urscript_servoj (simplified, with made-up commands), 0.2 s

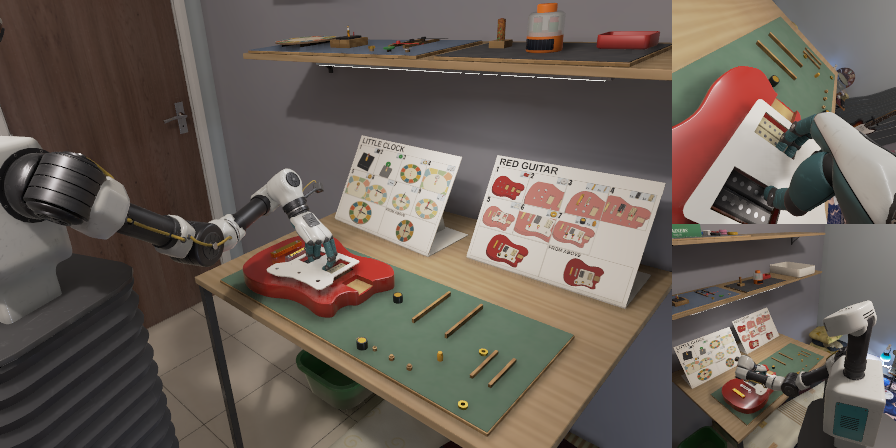R joints 46 1 51 -34 -107 100, 553 -327 859, -6 2 -100, -33 -94 0, 42, tips 15 14 124, 24 71 125, 7 71 125, -10 42 56, -22 42 51. Torso joints 348. Base. Camera -480 -915 1504, 81 42 -41, 43 -90 -8
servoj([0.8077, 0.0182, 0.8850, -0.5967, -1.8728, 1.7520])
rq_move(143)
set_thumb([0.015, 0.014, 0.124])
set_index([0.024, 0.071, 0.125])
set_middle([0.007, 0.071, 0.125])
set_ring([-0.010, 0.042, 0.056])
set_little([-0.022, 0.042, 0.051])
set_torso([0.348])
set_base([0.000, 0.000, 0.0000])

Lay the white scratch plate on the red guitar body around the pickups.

rq_move(182)
set_thumb([0.015, 0.022, 0.123])
set_index([0.023, 0.068, 0.124])
set_middle([0.007, 0.066, 0.123])
set_little([-0.021, 0.041, 0.051])
set_base([0.000, 0.000, 0.0001])
